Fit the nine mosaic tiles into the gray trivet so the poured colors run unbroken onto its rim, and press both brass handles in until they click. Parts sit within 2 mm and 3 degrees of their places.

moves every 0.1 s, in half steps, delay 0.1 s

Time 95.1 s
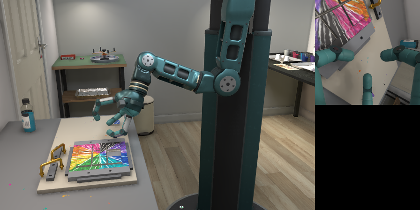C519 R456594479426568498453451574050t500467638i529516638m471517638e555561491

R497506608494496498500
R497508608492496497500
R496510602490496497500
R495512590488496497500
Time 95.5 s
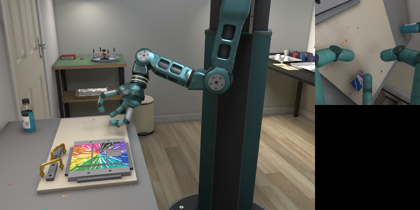C519 R456595502428569491450457575050t500467638i529516638m471517638e549561496

R497518564488496495500
R499522536491498493500
R501516516495500494500
hold
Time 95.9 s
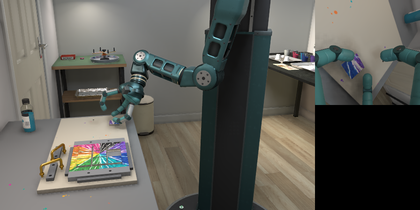C519 R456599511431570484446465577050t500467638i529516638m471517638e543559501

hold
hold
R500506498
R500514498
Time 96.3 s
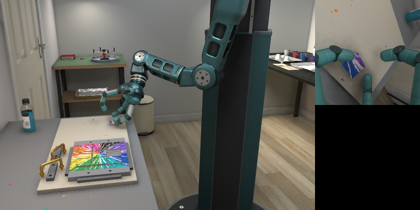C519 R456600511431571484446465577050t500467638i529516638m471517638e543559501

R500518500
R500516500
R500512500
R500508500
